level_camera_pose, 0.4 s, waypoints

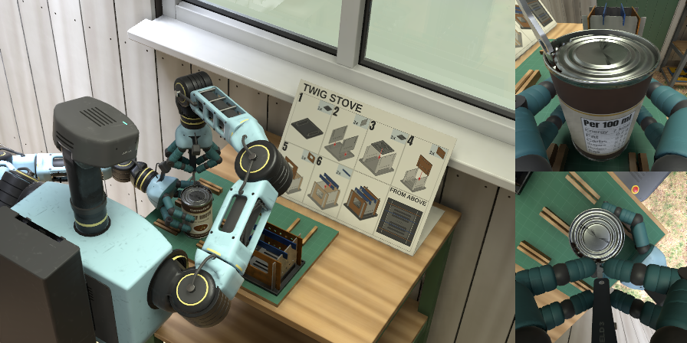R -127 1240 1431, -3 99 -11, -99 -4 -14, 5, tips 19 -12 106, 19 10 104, -19 15 108, -19 -13 108. L -121 1349 1409, 84 25 -48, -50 0 -87, 64, tips 19 40 131, 19 -40 131, -19 -41 132, -19 42 131. Base. Camera 1415, 1 65 76, 100 -2 0
R468810608497599489401496486005t500500500i500500500m500500500r500500500 L470837602584525452450500413064t500500500i500500500m500500500r500500500 B500500500

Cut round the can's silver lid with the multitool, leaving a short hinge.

R467810608500599489405496468001t500502499i500498499m500492494r500507495 L470838602584526452450500413049t500490499i501517498m501516499r501483499
